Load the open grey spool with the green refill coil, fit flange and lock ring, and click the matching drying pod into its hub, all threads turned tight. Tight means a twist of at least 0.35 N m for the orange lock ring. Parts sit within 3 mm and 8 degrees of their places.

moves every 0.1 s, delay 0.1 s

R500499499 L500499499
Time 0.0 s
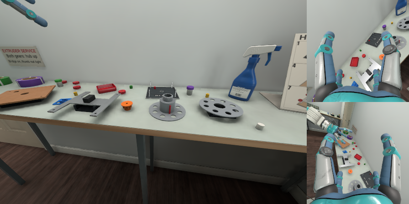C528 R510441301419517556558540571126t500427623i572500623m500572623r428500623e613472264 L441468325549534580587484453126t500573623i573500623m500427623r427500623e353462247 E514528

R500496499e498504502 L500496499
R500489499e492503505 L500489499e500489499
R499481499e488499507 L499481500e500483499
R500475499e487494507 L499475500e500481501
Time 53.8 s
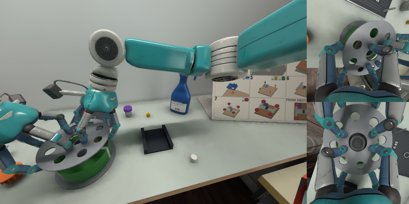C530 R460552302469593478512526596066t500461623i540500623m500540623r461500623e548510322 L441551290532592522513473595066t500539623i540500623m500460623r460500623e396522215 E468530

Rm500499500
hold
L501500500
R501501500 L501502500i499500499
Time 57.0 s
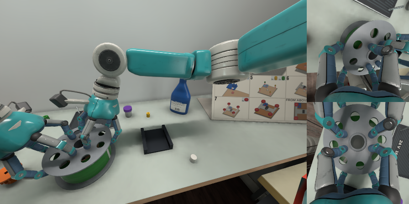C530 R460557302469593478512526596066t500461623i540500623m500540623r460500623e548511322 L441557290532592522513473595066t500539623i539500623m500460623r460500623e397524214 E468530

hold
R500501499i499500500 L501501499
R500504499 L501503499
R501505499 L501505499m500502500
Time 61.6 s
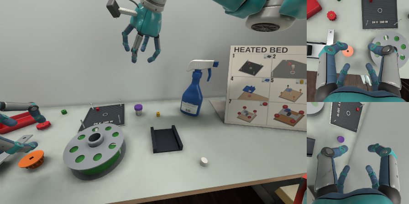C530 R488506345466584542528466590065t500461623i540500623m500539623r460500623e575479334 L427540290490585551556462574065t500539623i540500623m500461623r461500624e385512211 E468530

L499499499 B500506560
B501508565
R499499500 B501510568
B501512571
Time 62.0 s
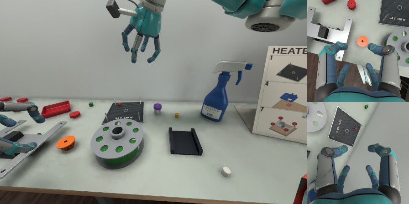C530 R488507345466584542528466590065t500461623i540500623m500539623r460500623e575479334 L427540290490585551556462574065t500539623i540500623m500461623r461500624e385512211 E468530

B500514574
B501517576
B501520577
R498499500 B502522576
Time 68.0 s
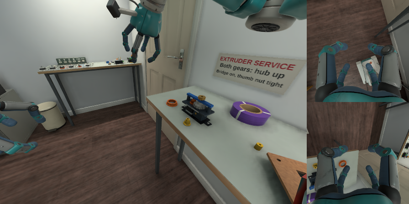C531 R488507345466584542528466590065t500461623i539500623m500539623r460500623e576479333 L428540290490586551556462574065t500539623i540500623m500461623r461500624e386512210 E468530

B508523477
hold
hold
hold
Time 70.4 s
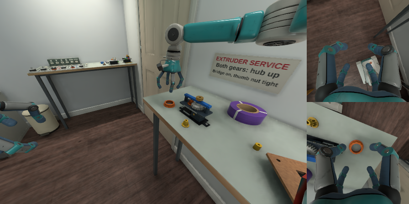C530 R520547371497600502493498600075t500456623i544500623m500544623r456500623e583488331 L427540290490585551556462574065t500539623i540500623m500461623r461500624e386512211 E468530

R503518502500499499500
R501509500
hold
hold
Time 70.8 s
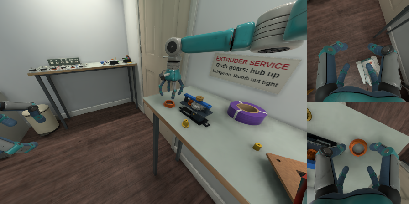C530 R522556372500600500490500600075t500456623i544500623m500544623r456500623e580492330 L427540290490585551556462574065t500539623i540500623m500461623r461500624e385512211 E468530

hold
R500503499500501500500
R500509499500502500500
R500514499500503500500
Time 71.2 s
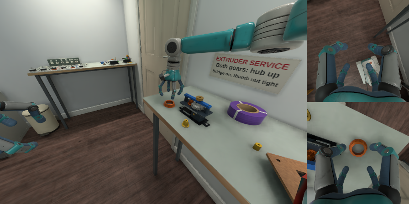C530 R522557372500600500491500600075t500456623i544500623m500544623r456500623e580492330 L427540290490585551556462574065t500539623i540500623m500461623r461500624e385512211 E468530

R500517499500504500500e496505499
R500518499500503500500
R500516500501503500500
R500514499501503500500
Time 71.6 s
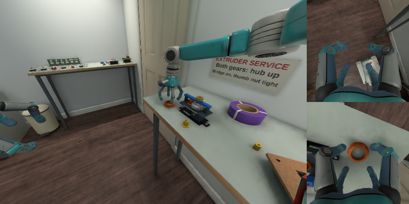C530 R522565372500600500496500600075t500456623i544500623m500544623r456500623e578495330 L427540290490585551556462574065t500539623i540500623m500461623r461500624e385512211 E468530

R501511499500502500500
R500506499500501500500
hold
hold
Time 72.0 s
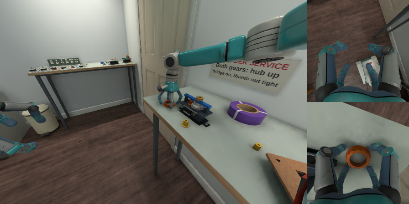C530 R522570372500600500499500600075t500456623i544500623m500544623r456500623e577498329 L427540290490585551556462574065t500539623i540500623m500461623r461500624e385512211 E468530

Rt500504500i496500500m500496500r504500500
Rt500505500i495500500m500495500r505500500
Rt500505500m500495500
Rt500505500i495500500m500495500r505500500
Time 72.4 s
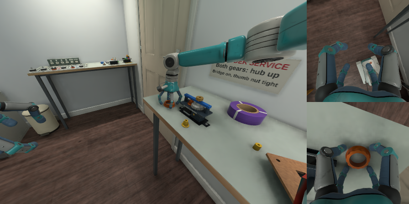C530 R522570372500600500499500600070t500459623i542500623m500542623r459500623e577498329 L427540290490585551556462574065t500539623i540500623m500461623r461500624e386512211 E468530

Rt500505500i495500500m500495500r505500500
Rt500505500i495500500m500495500r505500500
Rt500505500i495500500m500495500r505500500
Rt500505500i494500500m500495500r504500500
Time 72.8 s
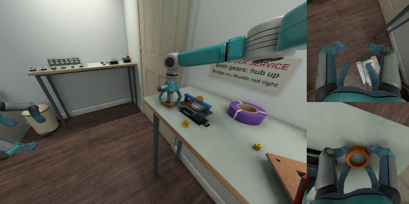C530 R522570372500600500499500600060t500464623i537500623m500537623r463500623e577498329 L427540290490585551556462574065t500539623i540500623m500461623r461500624e386512211 E468530

Rt500505500i494500500m500495500r505500500
Rt500505500i494500500m500495500
Rt500505499i492500498m500492498r507500499
Rt500515494i477500491m500477491r522500492
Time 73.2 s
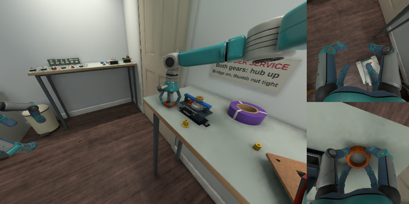C530 R522570372500600500499500600051t500469624i532500624m500533624r467500623e577498329 L427540290490585551556462574065t500539623i540500623m500461623r461500624e386512211 E468530

Rt500525488i464500481m500464481r535500482
Rt500528486i461500477m500461478r538500478
Ri462500478
Rm500462479r537500479
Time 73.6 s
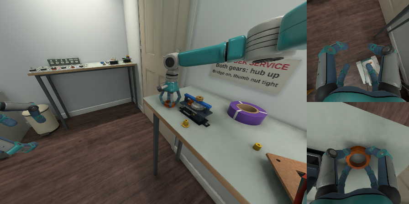C530 R522570372500600500499500600048t500470623i530500623m500531622r469500622e577498329 L427540290490585551556462574065t500539623i540500623m500461623r461500624e386512211 E468530

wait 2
R500490500
R500479500
R500467499
R500459498501499500500
R499457496503494500500
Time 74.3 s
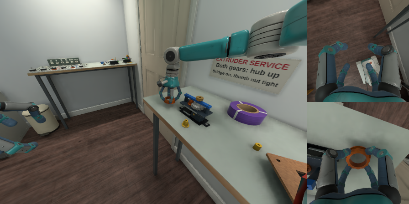C530 R522562372500600500499500600048t500470623i530500623m500531622r469500622e579495330 L427540290490585551556462574065t500539623i540500623m500461623r461500624e386512211 E468530

R497458494506489500500
R495466491510483499500
R493475490512479499500
R492480489513477499500
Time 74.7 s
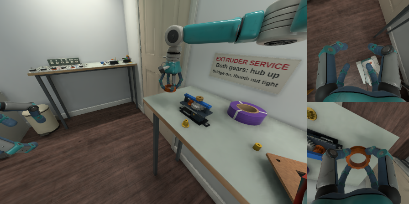C530 R520545370500599510483490598048t500470623i530500623m500531622r469500622e584487331 L427540290490585551556462574065t500539623i540500623m500461623r461500624e386512211 E468530

R493480489513477499500
R493480489513477499500e510487499
R493480488513476499500
R493480488513477499500
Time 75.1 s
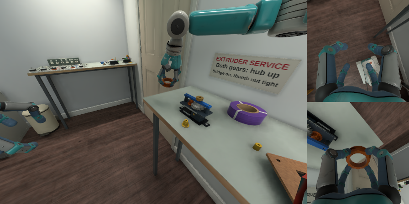C530 R517536366494596529450472582048t500470623i530500623m500531622r469500622e589481330 L427540290490585551556462574065t500539623i540500623m500461623r461500624e385512211 E468530

R493481489513478499500
R494482490512479499500
R495483491511480499500
R496487493509485500500
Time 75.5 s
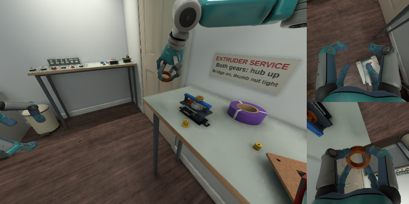C530 R513528362483588544426460553048t500471623i530500623m500531622r469500622e594477329 L427540290490585551556462574065t500539623i540500623m500461623r461500624e385512211 E468530

R497491495506490500500
hold
R500497499
R500498500500500500500
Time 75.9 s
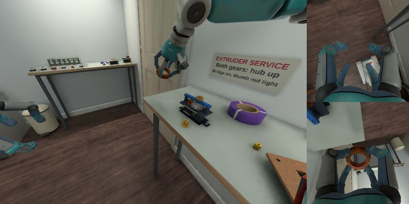C530 R512524360476584548418456537048t500471623i530500623m500531622r469500622e596475328 L427540290490585551556462574065t500539623i540500623m500461623r461500624e385512211 E468530

hold
R501499499
B495500494
B488500485
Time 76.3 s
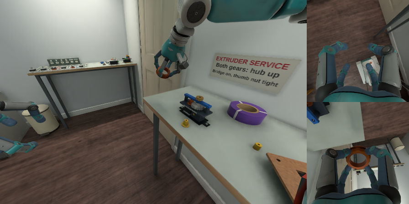C530 R512524360476584548418456536048t500471623i530500623m500531622r469500622e597475328 L427540290490585551556462574065t500539623i540500623m500461623r461500624e385512211 E468530

B479500473
L503497497 B471500463
R503497497 B464499451
B457499440
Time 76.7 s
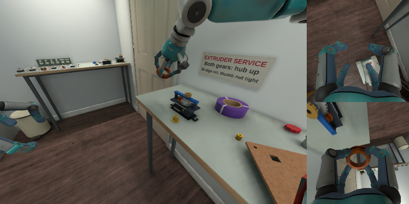C531 R512524360476584548418456537048t500471623i530500623m500531622r469500622e597475327 L428540290490585551556462574065t500539623i540500623m500461623r461500624e386512211 E468530

R501499499 L501499499 B451498429
R501499499 L501499500 B446498418
R502498498 B443498408
L501498500 B440498398
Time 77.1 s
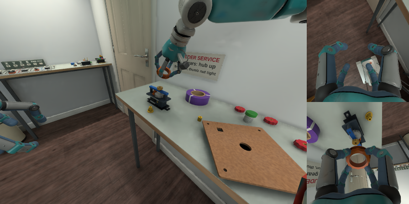C530 R512524360476584548418456537048t500471623i530500623m500531622r469500622e597475328 L428540290490585551556462574065t500539623i540500623m500461623r461500624e386512211 E468530

B440498395
R500498499 B442496395
B444495398
B447495399
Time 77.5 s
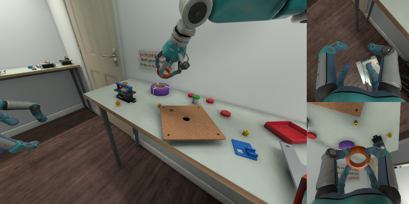C530 R512524360476584548418455536048t500471623i530500623m500531622r469500622e597475328 L428540290490585551556462574065t500539623i540500623m500461623r461500624e385512212 E468530

B453493407
B459492414
B464492419
R499499500 B472491429
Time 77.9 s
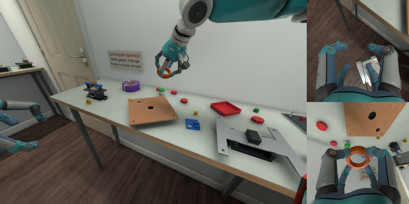C530 R513524360476584548418456536048t500471623i530500623m500531622r469500622e597475328 L428540290490585551556462574065t500539623i540500623m500461623r461500624e385512212 E468530

B479490441
R498500501 L498500501 B488489453
R498500502 L498500501 B496489464
B500489476
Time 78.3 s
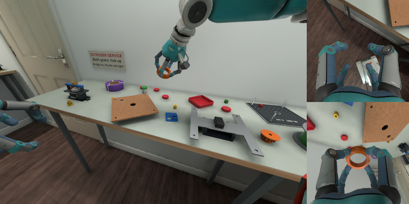C530 R512524360476584548418456536048t500470623i530500623m500531622r469500622e597475328 L428540290490585551556462574065t500539623i540500623m500461623r461500624e386512212 E468530

R498499501 B501488483
R499498498 B501488478
B501487473
L502498498 B500485466
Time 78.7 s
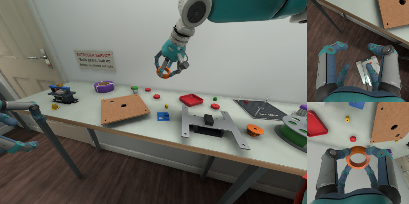C531 R512524360476584548418456537048t500471623i530500623m500531622r469500622e598475327 L428540290490586551556462574065t500539623i540500623m500461623r461500624e386512212 E468530

B500484459
Ri463501478m499462479r537501479 B501483450
R501499500i463501478m499462479r537501479 L500499501 B501482444
Ri463501479m499462480r537501480 B501480444
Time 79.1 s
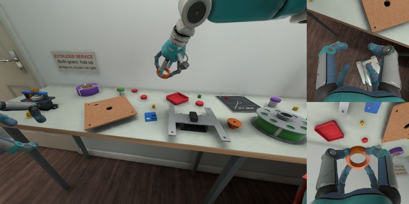C530 R512524360476584548418456537048t500471623i530500623m500531622r469500622e597475328 L428540290490585551556462574065t500539623i540500623m500461623r461500624e386512211 E468530

Ri463501479m499462480r537501480 L500499500 B500478440
Ri463501479m499462480r537501480 B500476435
Ri463501479m499462480r537501480 B500474431
R502499501i463501479m499462480r537501480 B500472427
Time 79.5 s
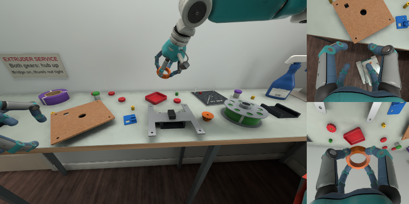C530 R512524360476584548418456536048t500470623i530500623m500531622r469500622e600475325 L428540290490585551556462574065t500539623i540500623m500461623r461500624e385512215 E468530

Ri463501479m499462480r537501480 L501499500 B500469430
Ri463501479m499462480r537501480 B500466431
Ri463501479m499462480r537501480 B499463432
Ri463501479m499462480r537501480 B499461439
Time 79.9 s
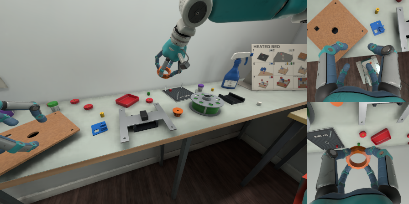C530 R513524360476584548418456536048t500470623i530500623m500531622r469500622e597475328 L428540290490585551556462574065t500539623i540500623m500461623r461500624e386512212 E468530

Ri463501479m499462480r537501480 L500499500 B499458437
Ri463501479m499462480r537501480 B499455440
Ri463501479m499462480r537501480 B499452446
Ri463502479m499462480r537502480 B498450450
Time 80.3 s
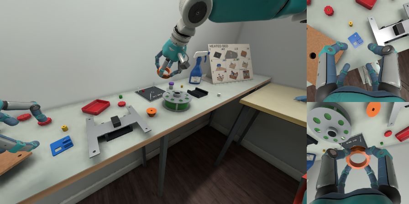C530 R513524360476584548418456536048t500470623i530500623m500531622r469500622e597475328 L428540290490585551556462574065t500539623i540500623m500461623r461500624e386512212 E468530

Ri463502479m499462480r537502480 B498447455
Ri463502479m499462480r537502480 B498445451
Ri463502479m499462480r537502480 B500444442
Ri463502479m499462480r537502480 B502442442
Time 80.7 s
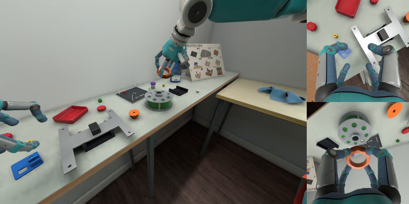C530 R513524360476584548418456537048t500470623i530500623m500531622r469500622e597475328 L428540290490585551556462574065t500539623i540500623m500461623r461500624e386512212 E468530

Ri463502479m499462480r537502480 B504441449
R500500501i463502479m499462480r537502480 B507439472
Ri463502479m499462480r537502480 B508437493
R497498499i463502479m499462480r537502480 L498499498 B507436502
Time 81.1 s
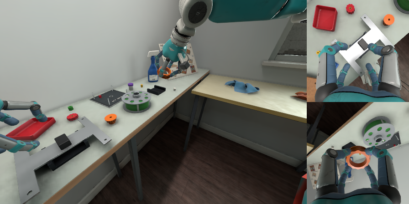C530 R513524360476584548418456537048t500470623i530500623m500531622r469500622e597475327 L428540290490585551556462574065t500539623i540500623m500461623r461500624e385512211 E468530

Ri463502479m499462480r537502480 B506436508
Ri463502479m499462480r537502480 B506435511
R501498499i463502479m499462480r537502480 B513436511
R500499500i463502479m499462480r537502479 B528436513
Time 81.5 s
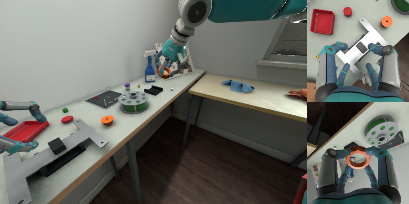C531 R512524360476584548418456537048t500470623i530500623m500531622r469500622e597475327 L428540290490586551556462574065t500539623i540500623m500461623r461500624e386512212 E468530

Ri463502479m499462480r537502479 B542437519
Ri463502479m499462480r537502479 L496502506 B552438521
R497501503i463502479m499462480r537502479 L497501503 B557439522
Ri463502479m499462480r537502479 B556440522
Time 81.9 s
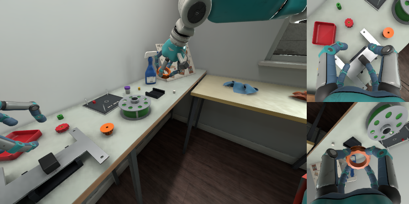C530 R512524360476584548418455536048t500470623i530500623m500531622r469500622e595475330 L428540290490585551556462574065t500539623i540500623m500461623r461500624e384512214 E468530

Ri463502479m499462480r537502479 B549440523
Ri463502479m499462480r537502479 B538441524
Ri463502479m499462480r537502479 B524441524
Ri463502479m499462480r537502479
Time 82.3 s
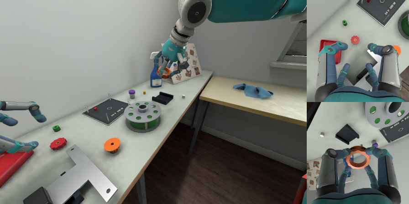C531 R512525360476584548418456537048t500470623i530500623m500531622r469500622e597475327 L428540290490586551556462574065t500539623i540500623m500461623r461500624e386512210 E468530

Ri463502479m499462480r537502479
Ri463502479m498462480r537502479
Ri463502479m498462480r537502479
Ri463502479m498462480r537502479
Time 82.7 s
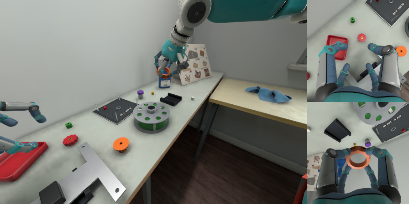C530 R512524360476584548418456536048t500470623i530500623m500531622r469500622e597475328 L428540290490585551556462574065t500539623i540500623m500461623r461500624e386512212 E468530

Ri463502479m498462480r537502479
Rt500527486i463502479m498462480r537502479
Ri463502479m498462480r537502479
Ri463502479m498462480r537502479
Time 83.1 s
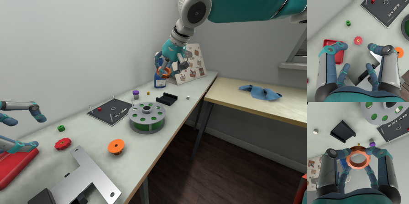C530 R512524360476584548418456537048t500471622i530500623m500531622r469500622e597475328 L428540290490585551556462574065t500539623i540500623m500461623r461500624e386512211 E468530

Ri463502479m498462480r537502479
R500499498500498499500i463502479m498462480r537502479 B500500496
R501500497501494497500i463502479m498462480r537502479 L501498499
R503502496501489493500i463502479m498462480r537502479 L504498501
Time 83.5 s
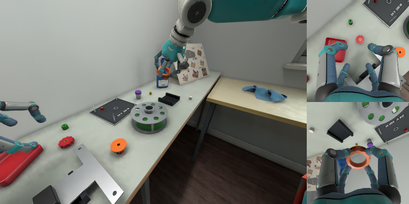C531 R511524360476584548417456535047t500471622i530500623m500531622r469500622e597475328 L427540289490586551555463574065t500539623i540500623m500461623r461500624e386512211 E468530

R493504494501480490500i463502479m498462480r537502479 L499499498
R488506495501475487500i463502479m498462480r537502479 L496500498
R492506492502473486500i463502479m498462480r537502479
R497506491502473485500i463502479m498462480r537502479 L502498498
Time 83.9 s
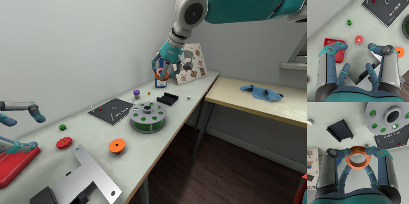C531 R510526358476587544407466515047t500471622i530500623m500531622r469500622e595475328 L428540290490586551556462574066t500539623i540500623m500461623r461500624e386512210 E468530

R498506492502473485500i463502479m498462480r537502479 L503498500
R495507493502473486500i463502479m498462480r537502479
R493507493502471487500i463502479m498462480r537502479
R494507492501471487500i463502479m498462480r537502479
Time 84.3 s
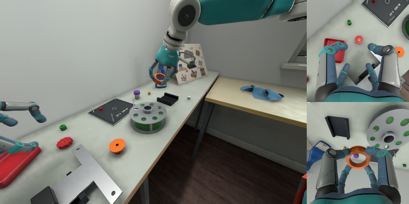C530 R508530355479591536405490470047t500471622i530500623m500531622r469500622e590474330 L428540290490585551556462574066t500539623i540500623m500461623r461500624e386512211 E468530

R495506492501472488500i463502479m498462480r537502479
R494506492501471488500i463502479m498462480r537502479 L501498499
R494506493501471488500i463502479m498462480r537502479
R494506493500471489500i463503479m498462480r537502479
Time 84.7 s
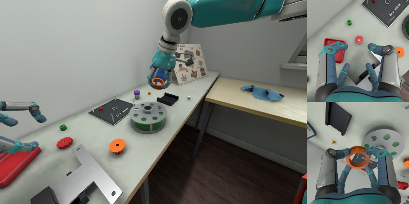C530 R505534352482594529427507432047t500471622i530500623m500531622r469500622e586474332 L428540290490585551556462574066t500539623i540500623m500461623r461500624e386512211 E468530

R495507492499470490500i463503479m498462479r537503479e488496503
R494506492500470491500i463503479m498462479r537503479
R494506492500470491500i463503479m498462479r537503479
R494507492499470491500i463503479m498462479r537503479
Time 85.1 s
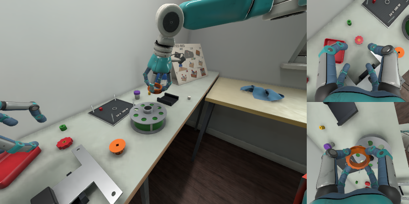C530 R502538348486597522466516407047t500471622i530500623m500531622r469500622e581473333 L428540290490585551556462574066t500539623i540500623m500461623r461500624e386512211 E468530

R494507493499470492500i463503479m498462479r537503479
R495507493499470493500i463503479m498462479r537503479
R494506492498469493500i463503479m498462479r537503479
R494506492498469494500i463503479m498462479r537503479
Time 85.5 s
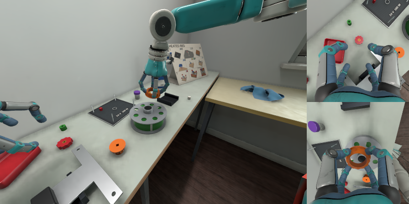C530 R500541346490598516507516402047t500471622i530500623m500531622r469500622e576474334 L428540290490585551556462574066t500539623i540500623m500461623r461500624e386512211 E468530

R494507492498469495500i463503479m498462479r537503479
R494507493497469495500i463503479m498462479r537503479
R494507493497469495500i463503479m498462479r537503479
R495506493497470495500i463503479m498462479r537503479
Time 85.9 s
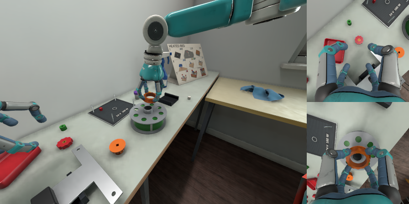C530 R497545342493599508552510415047t500471622i530500623m500531622r469500622e571475334 L428540290490585551556462574066t500539623i540500623m500461623r461500624e386512211 E468530

R495506492497472496500i463503479m498462479r537503479
R496505494498477497500i463503479m498462479r537503479
R497503496499483497500i463503479m498462479r537503479
R498500497499490498500i463503479m498462479r537503479
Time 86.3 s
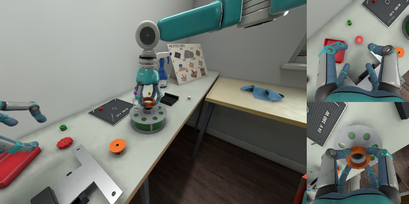C530 R495548339498600501586502448047t500471622i530500623m500531622r469500622e566477335 L428540290490585551556462574066t500539623i540500623m500461623r461500624e386512211 E468530

R500499498500496500500i463503479m498462479r537503479
Ri463503479m498462479r537503479
R501499499500500500500i463503480m498462480r537503479
Ri463503480m498462480r537503479
